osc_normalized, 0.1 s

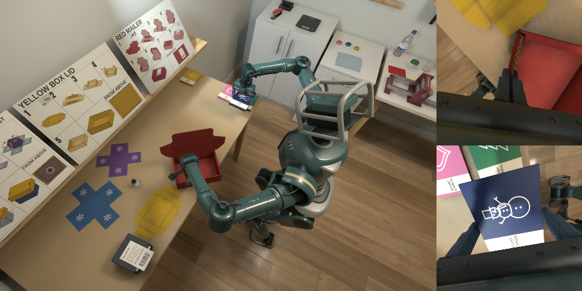R 472 -269 932, 0 -1 -100, -100 1 0, 106. L 472 307 855, 0 1 -100, 68 -74 -1, 3. Base. Camera 168 716 1957, 22 -51 -83, -88 -48 6

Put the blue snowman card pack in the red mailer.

[0.000, 0.000, 0.000, 0.000, 0.000, 0.000, -0.86, -0.002, -0.007, 0.000, -0.003, -0.003, 0.005, 0.92, 0.000, 0.000, 0.000]
